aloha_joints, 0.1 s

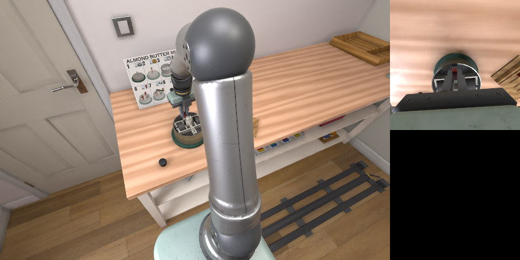R joints 1 21 -6 108 3 51 -13, 513 -50 93, 0 0 -100, 8 -100 0, 9. Torso joints 470. Camera 3 120 628, 58 -25 -77, -40 -92 0
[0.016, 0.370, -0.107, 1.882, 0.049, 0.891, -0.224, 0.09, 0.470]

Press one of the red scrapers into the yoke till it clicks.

[0.017, 0.375, -0.107, 1.878, 0.050, 0.897, -0.225, 0.00, 0.470]
